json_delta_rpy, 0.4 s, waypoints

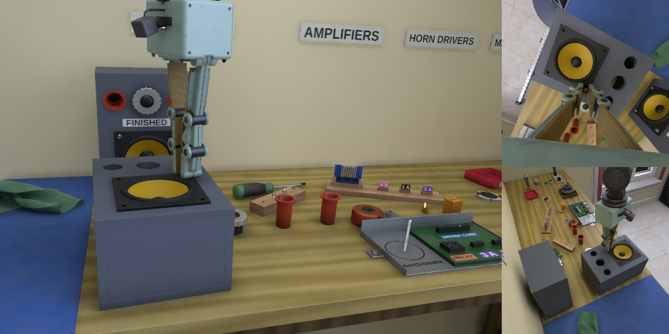R 497 -425 159, 0 0 -100, 93 37 0, 13. Camera -162 -335 369, 91 -27 -31, -27 -96 5

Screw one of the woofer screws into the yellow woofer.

{"arm": {"position": {"x": 0.5, "y": -0.1, "z": -0.1}, "rotation": {"roll": 0.0, "pitch": 0.0, "yaw": -2.4}, "grip": 0.05}}
